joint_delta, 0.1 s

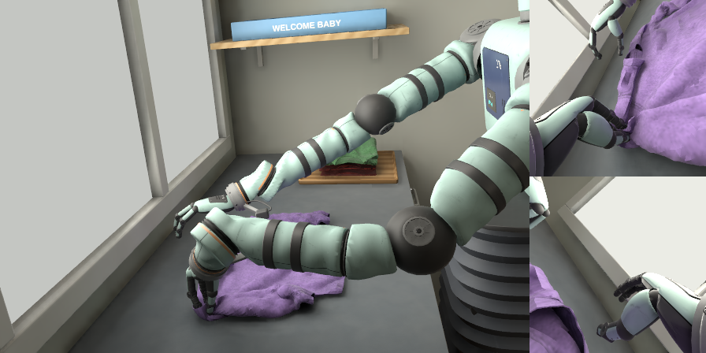R joints 75 -7 -40 11 -27 -6 76, 714 82 846, 49 22 -85, 77 35 53, 49, tips 13 8 104, 18 70 105, 3 70 106. L joints 46 34 -18 59 80 -70 -14, 628 269 801, 0 0 -100, -79 62 0, 0, tips 13 -32 105, 19 -42 105, 2 -39 106. Torso joints 250. Base. Camera 339 958 1290, 21 -92 -32, -98 -20 -9

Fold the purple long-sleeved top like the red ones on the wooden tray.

R500500500500500500500501t500500500i500500500 Lt501499497i498495499m501491499 B500500500
